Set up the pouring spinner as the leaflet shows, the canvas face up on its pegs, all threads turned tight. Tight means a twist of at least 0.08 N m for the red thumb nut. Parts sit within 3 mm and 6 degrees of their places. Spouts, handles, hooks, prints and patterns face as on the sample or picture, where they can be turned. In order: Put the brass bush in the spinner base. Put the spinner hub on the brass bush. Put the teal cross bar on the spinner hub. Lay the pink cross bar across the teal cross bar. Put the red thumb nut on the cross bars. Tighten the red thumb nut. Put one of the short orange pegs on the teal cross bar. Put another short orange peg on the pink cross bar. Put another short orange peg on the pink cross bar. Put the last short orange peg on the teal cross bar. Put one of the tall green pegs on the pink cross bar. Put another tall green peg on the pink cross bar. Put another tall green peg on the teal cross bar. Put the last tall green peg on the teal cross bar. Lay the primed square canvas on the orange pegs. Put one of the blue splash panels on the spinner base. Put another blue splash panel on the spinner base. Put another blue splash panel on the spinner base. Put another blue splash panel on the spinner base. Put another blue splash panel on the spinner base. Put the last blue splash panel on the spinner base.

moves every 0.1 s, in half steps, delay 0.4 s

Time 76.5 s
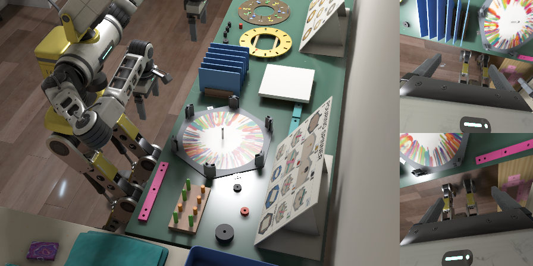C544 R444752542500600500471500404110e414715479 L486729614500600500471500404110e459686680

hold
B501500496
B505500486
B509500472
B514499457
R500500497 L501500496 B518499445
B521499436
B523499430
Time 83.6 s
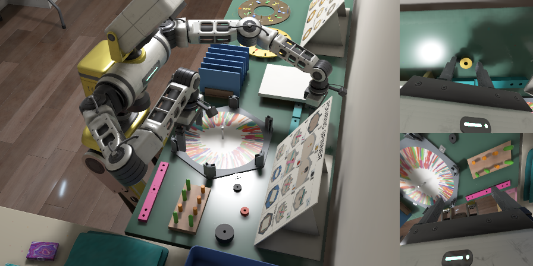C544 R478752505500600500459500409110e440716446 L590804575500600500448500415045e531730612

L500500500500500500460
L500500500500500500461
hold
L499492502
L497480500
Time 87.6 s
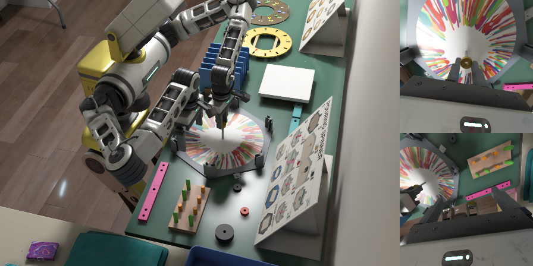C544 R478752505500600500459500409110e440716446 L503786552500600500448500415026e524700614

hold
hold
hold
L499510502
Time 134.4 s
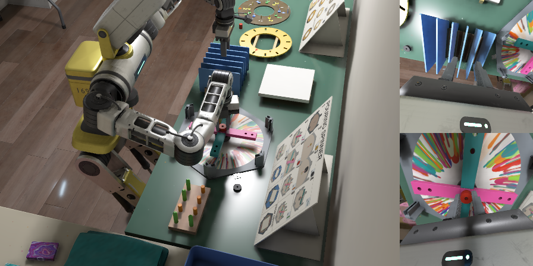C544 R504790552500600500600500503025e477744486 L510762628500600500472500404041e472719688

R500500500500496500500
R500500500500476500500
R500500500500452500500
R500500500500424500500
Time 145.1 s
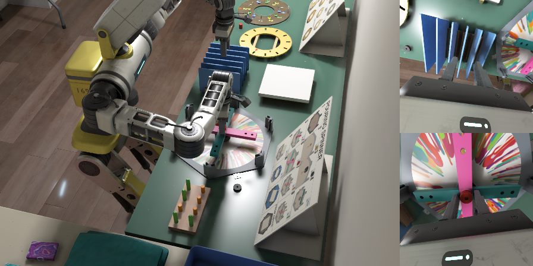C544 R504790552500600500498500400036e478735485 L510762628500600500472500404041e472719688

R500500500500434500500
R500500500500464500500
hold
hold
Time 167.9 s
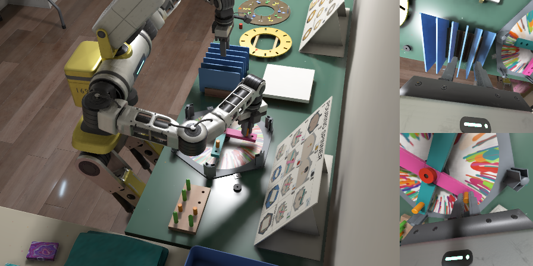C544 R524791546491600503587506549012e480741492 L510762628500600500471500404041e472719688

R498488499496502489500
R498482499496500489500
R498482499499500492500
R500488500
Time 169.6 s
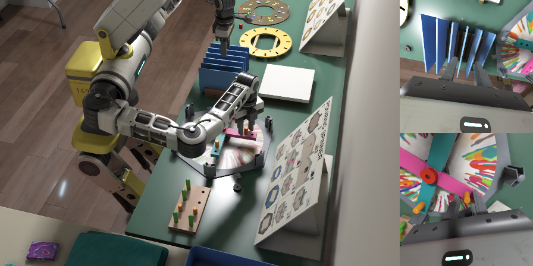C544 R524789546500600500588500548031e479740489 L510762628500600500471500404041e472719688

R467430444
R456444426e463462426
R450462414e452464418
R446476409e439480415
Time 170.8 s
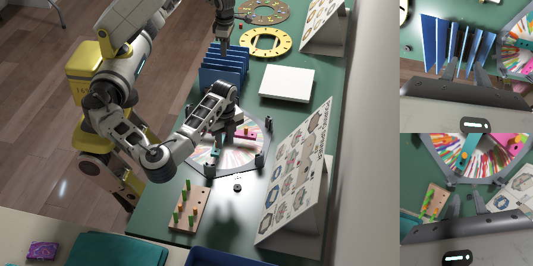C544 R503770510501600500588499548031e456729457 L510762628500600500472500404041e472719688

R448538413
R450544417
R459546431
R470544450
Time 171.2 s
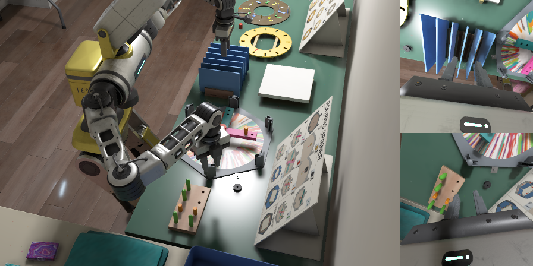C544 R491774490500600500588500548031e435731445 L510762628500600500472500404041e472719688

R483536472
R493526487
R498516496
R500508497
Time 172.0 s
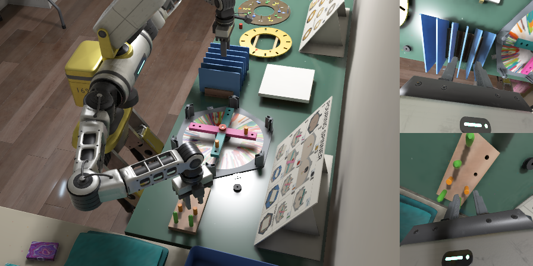C544 R478789469500600500588500548031e412733441 L510762628500600500472500404041e472719688

R502508501
R502518501
R500530500
R500538500
R500534500
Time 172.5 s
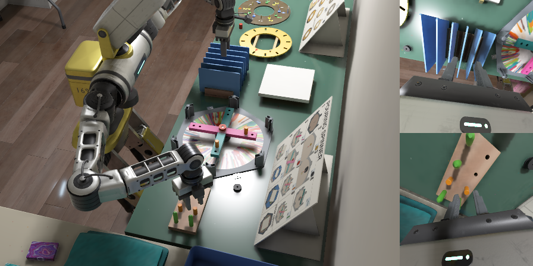C544 R478790469500600500588500548031e412733441 L510762628500600500472500404041e472719688

R500524500
hold
R500504500
hold
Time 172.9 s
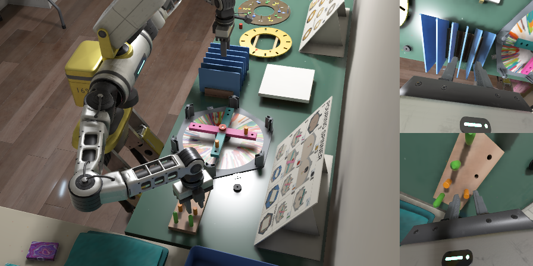C544 R479796469500600500588500548031e412734441 L510762628500600500471500404041e472719688

R500500500500500500469
hold
hold
hold
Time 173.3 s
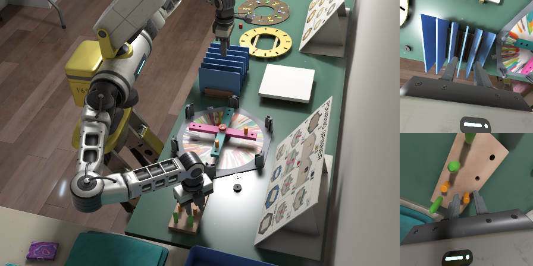C544 R479799469500600500588500548031e413735441 L510762628500600500471500404041e472719688

R500492500
R500480500
R501460508
R501438521500498500500
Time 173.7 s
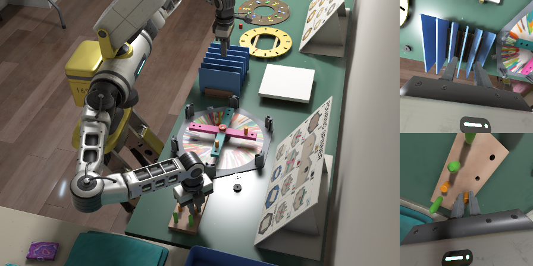C544 R479799469500600500588500548012e413735441 L510762628500600500472500404041e472719688

R503428545500492500500
R505436572499488502500
R506450590499484502500
R506462600500482500500
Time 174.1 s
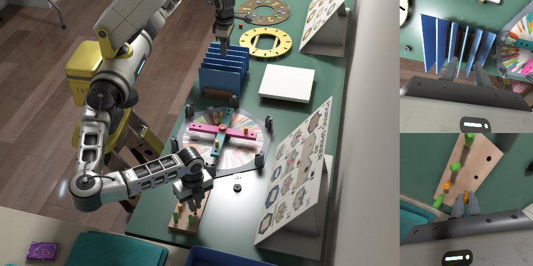C544 R479793470500600500588500548012e412734441 L510762628500600500472500404041e472719688

R505472605503482500500e581494516
R506480608502482501500e590496524
R506484608500482500500
R507488609500482500500
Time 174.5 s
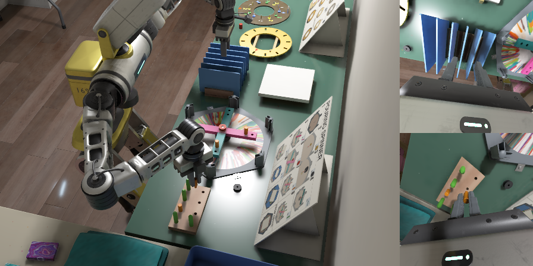C544 R480780486500600499583501556012e421733442 L510762628500600500472500404041e472719688

R507494609502482501500
R507498609502482501500
R506500608501482498500
R506502608501482498500
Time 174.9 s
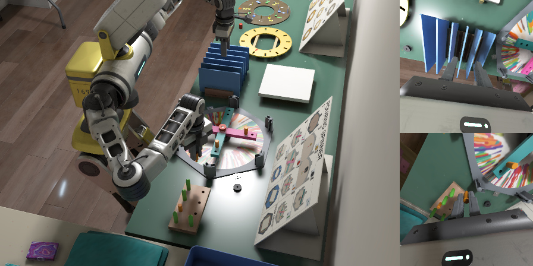C544 R481776509500600499575500567012e441733447 L510762628500600500472500404041e472720688

R506506608500482500500
R507512606502482501500
R507516596503484500500
R505522579501486498500
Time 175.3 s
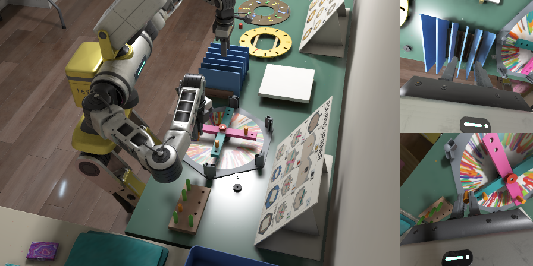C544 R482775532500600499565500576012e461733462 L510762628500600501472501404041e472720688

R503524552
R502528524500496500500
R501522506
R500514500
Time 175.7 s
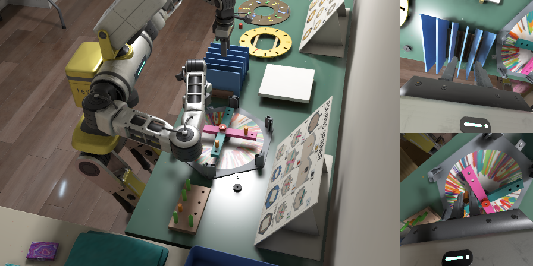C544 R483778553500600500555500584012e476734481 L510762628500600500472500404041e472720688

hold
R500502497
hold
R500500500
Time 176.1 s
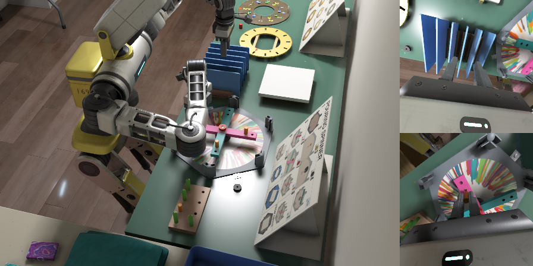C544 R484783558500600499552501585012e479736487 L510762628500600500471500404041e472720688

hold
hold
hold
R498506499501498496500
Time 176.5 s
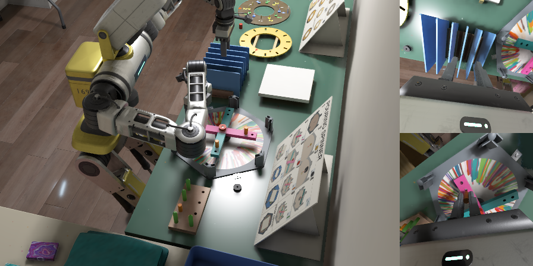C544 R483784558500600499553500585012e479737487 L510762628500600500472500404041e472720688

R498512499499496492500
R497520498499498492500
R497522500499498494500
R497524500
R500520500
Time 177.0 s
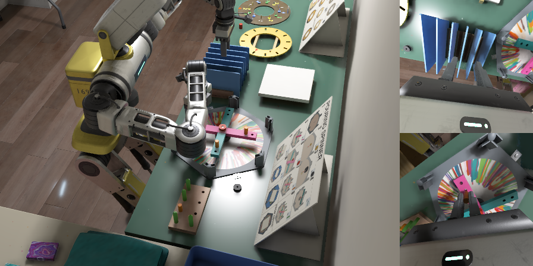C544 R483784558501600500552500585012e479737487 L510762628500600500472500404041e472720688

R500514500
hold
hold
hold
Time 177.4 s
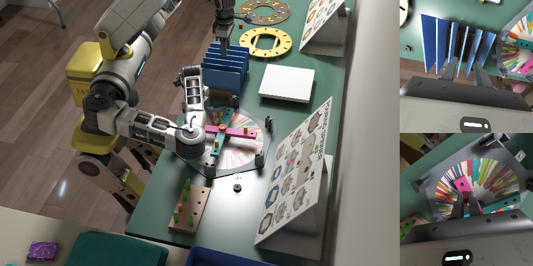C544 R483788558506600499551498586012e478739487 L510762628500600500472500404041e472720688

R500516500498500499500
R498526499498500496500
R498532499
R498534499500500497500
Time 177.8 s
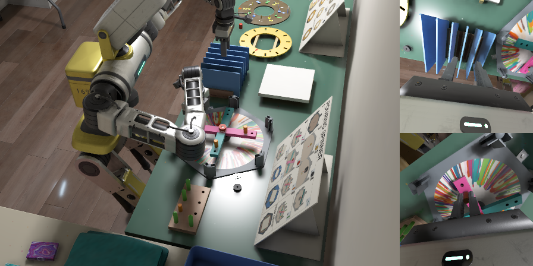C544 R483789558506600499551498586012e478739487 L510762628500600500472500404041e472720688

R498534499
hold
hold
hold
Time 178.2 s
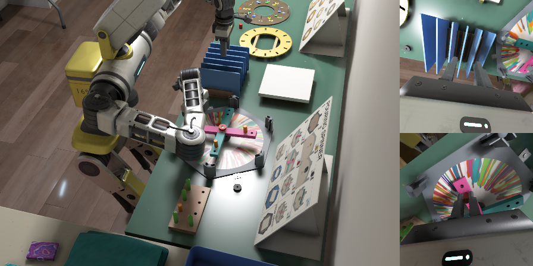C544 R483792558509600498551497586012e478740487 L510762628500600500472500404041e472720688

R498522499501500506500
R498510499502500507500
R500498497503500510500
R500486497503500512500
R501482498503500512500
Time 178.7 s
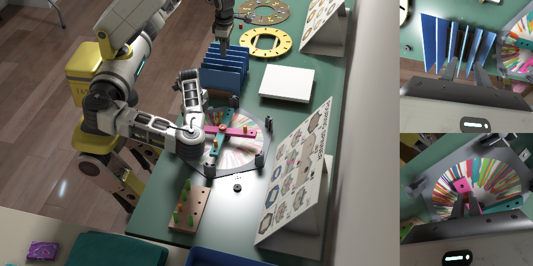C544 R483792558510599498551497586012e478740487 L510762628500600500471500404041e472720688

R502480501503500510500
hold
hold
hold
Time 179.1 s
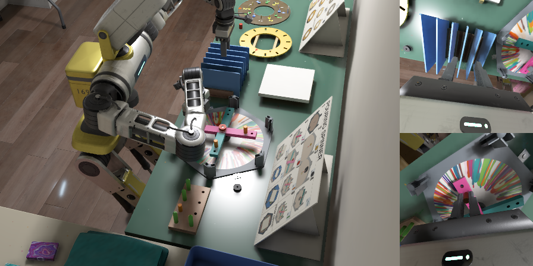C544 R483790558504600499551498586012e478740486 L510762628500600500472500404041e472720688

R502504501500502497500
R502510501500504497500
R500510500500502500500
R500506500500500500519
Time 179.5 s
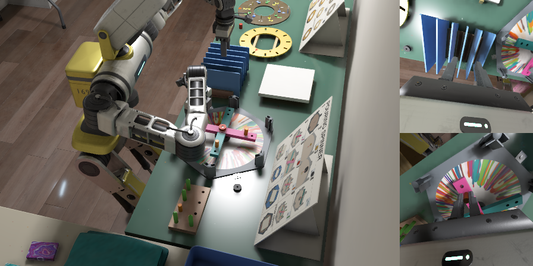C544 R483788558499600501551500586012e478739486 L510762628500600500472500404041e472720688

R500502500500500500500
hold
hold
R500498500
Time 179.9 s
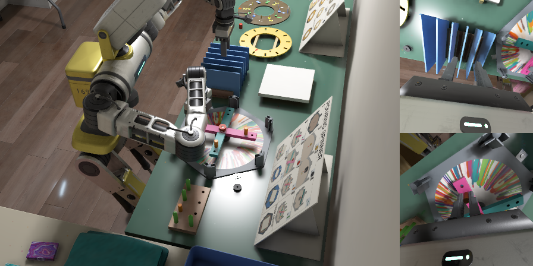C544 R483789558501600500552499585012e478740486 L510762628500600500471500404041e472720688

R500488500
R501472498
R498454493500502500500
R496442482500504500500
R490446450500508500500
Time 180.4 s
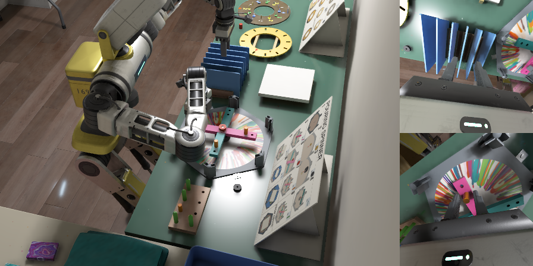C544 R483789558500600500552499585031e478740486 L510762628500600500471500404041e472720688

R485458418499514502500
R481474400499518502500
R479486396500518500500
R477494395500518500500e416496406
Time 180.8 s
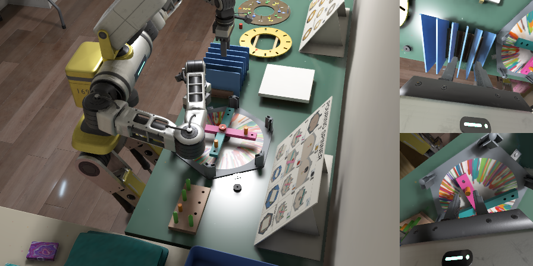C544 R483781557501600501553499585031e478735485 L510762628500600500472500404041e472720688

R479498393499518502500e407496414
R479502393499520502500e397496421
R479508393499520502500
R479512393500518500500
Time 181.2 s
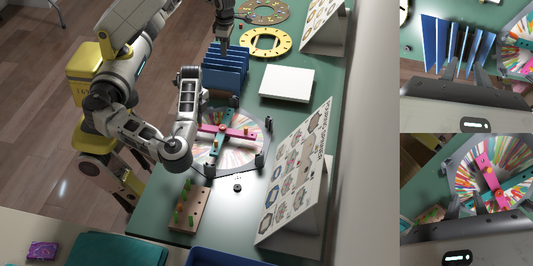C544 R479774537501600501563499578031e467733467 L510762628500600500472500404041e472720688

R480514394500518500500
R479518396499518502500
R479522396497518500500
R481528397498518499500
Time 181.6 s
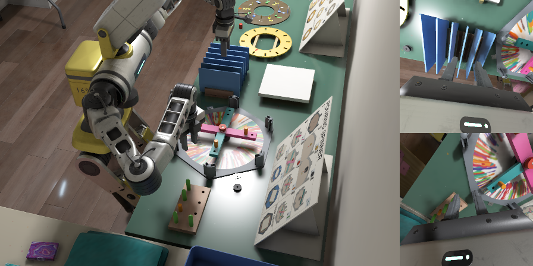C544 R475774514500600501573499568031e445732450 L510762628500600500472500404041e472719688

R481534403500518500500
R484538419500514500500
R488538440497510500500
R494532465497506500500
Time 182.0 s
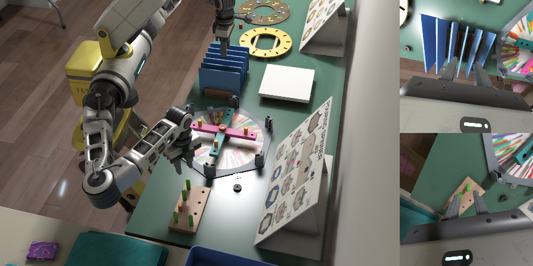C544 R471778492500600501581500558031e419732442 L510762628500600500472500404041e472719688

R498526483
R498518496500502500500
R500508500
hold
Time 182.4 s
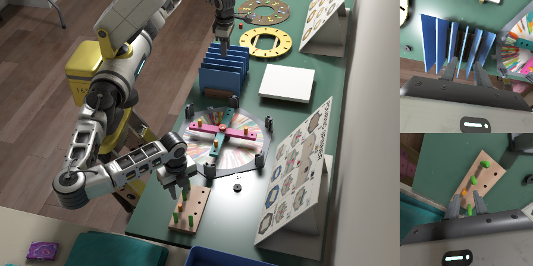C544 R467786475500600500587499549031e403730441 L510762628500600500472500404041e472719688

hold
R500500500
hold
hold
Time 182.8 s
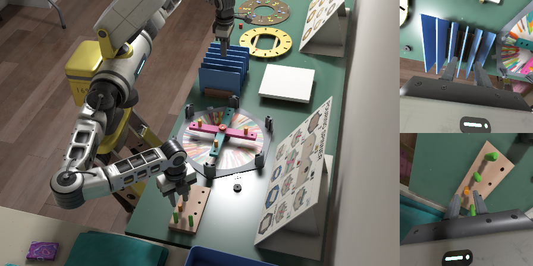C544 R467790472500600500588500548031e402731442 L510762628500600500472500404041e472719688

R500508500
R499518502
R499532502
R500538500
R500534500
R500524500
R500512500
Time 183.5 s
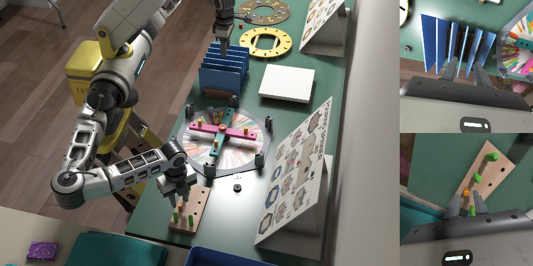C544 R467792473500600500588500548031e402731442 L510762628500600500471500404041e472719688

hold
hold
R500500500500500500469
hold
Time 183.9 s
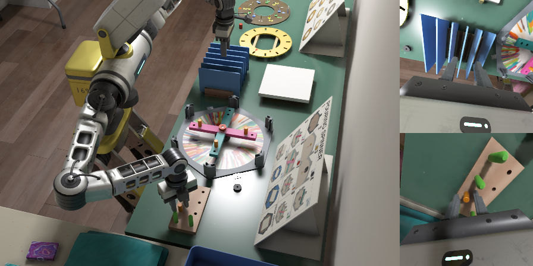C544 R467799473500600500588500548031e403732441 L510762628500600500471500404041e472719688

hold
hold
R500492500
R500480500
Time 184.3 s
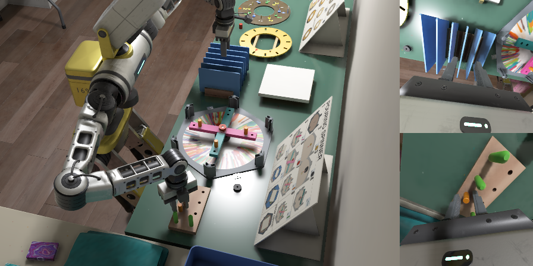C544 R467799473500600500588500547014e403732441 L510762628500600500472500404041e472719688

R502456504
R504430508
R510414523
R519416547
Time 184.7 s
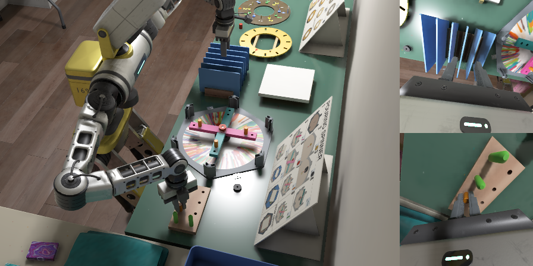C544 R467798473500600500588500547012e403732441 L510762628500600500472500404041e472719688

R529428570
R538442585e603500503 Le500502500
R542456593e617492511
R543468596e619492523
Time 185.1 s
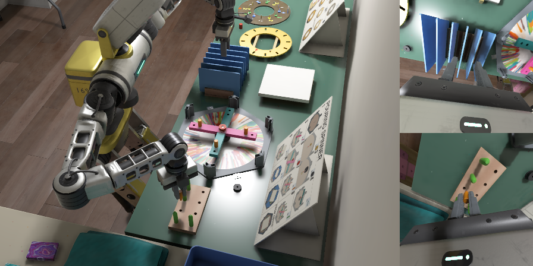C544 R468783476501600500588499547012e404731441 L510762628500600500472500404041e472719688

R543478598e619498535
R543482601
R545488602
R545494602e600480564
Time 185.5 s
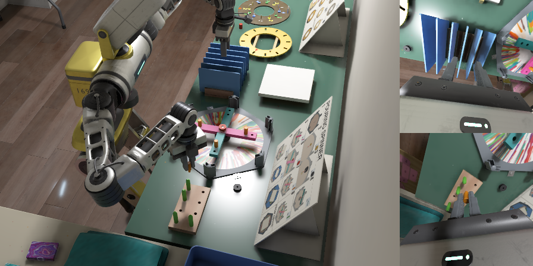C544 R476771494500600500588500548012e424731442 L510762628500600500472500404041e472720688

R545498602e591472569
R543500601e583476576
R545504602
R545508602
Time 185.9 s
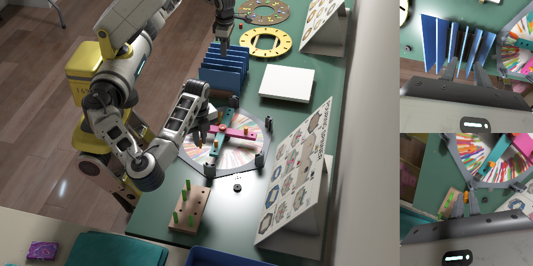C544 R486768516500600500588500547012e450730452 L510762628500600500472500404041e472719688

R543512601
R543516601
R542522600
R543528598
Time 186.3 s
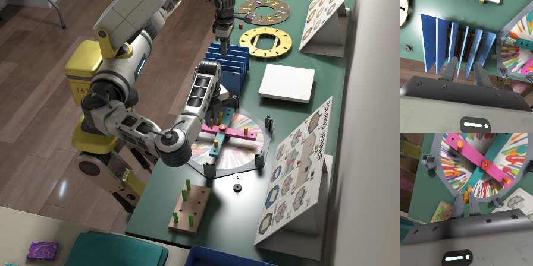C544 R495768538500600499588501547012e468725469 L510762628500600500472500404041e472719688

R539536588
R531544569
R520544543
R511538519
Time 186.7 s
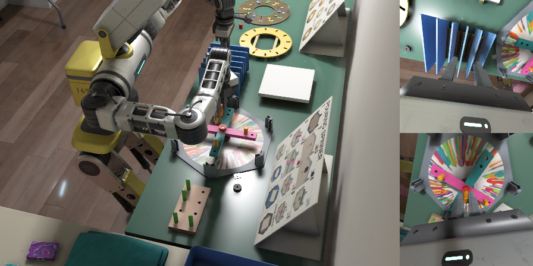C544 R504772559500600499588500547012e480726489 L510762628500600501472501404041e472719688

R502528504
R501516498
hold
R500502500
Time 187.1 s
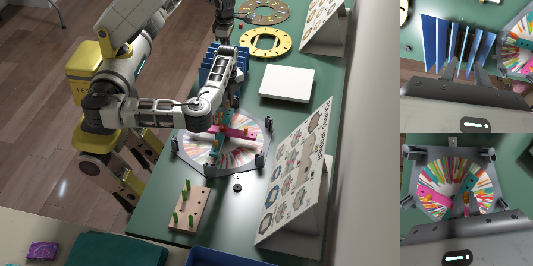C544 R509781572500600500588500547012e484729504 L510762628500600500471500404041e472719688

hold
hold
hold
hold
R500504500496500502500
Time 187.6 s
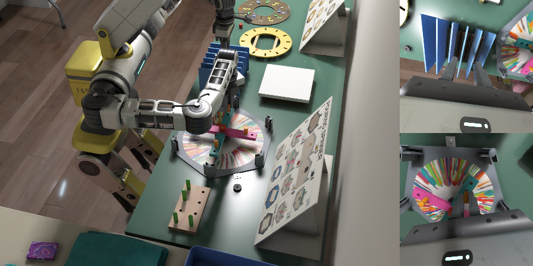C544 R510784572500600500588500547012e484731505 L510762628500600500472500404041e472719688

R500510500493500502500
R500518500493500502500
R500524500494500501500
R500524500
R502520501
R500512500
